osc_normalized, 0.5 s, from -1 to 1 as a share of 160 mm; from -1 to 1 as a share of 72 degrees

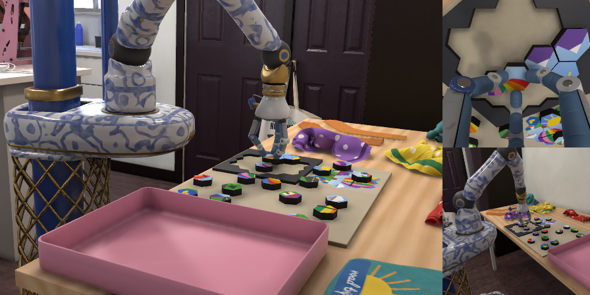R 459 -33 48, 1 1 -100, 97 25 1, 27, tips 0 -20 146, 19 11 146, -19 11 146. Base. Camera 565 -1330 382, -18 95 -24, 98 19 3

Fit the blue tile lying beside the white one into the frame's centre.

[0.006, 0.006, -0.045, 0.000, 0.000, 0.000, 0.84, 0.000, 0.000, 0.000, 0.000, 0.000, 0.000, 0.000, 0.000, 0.000, 0.000, 0.000, 0.000]
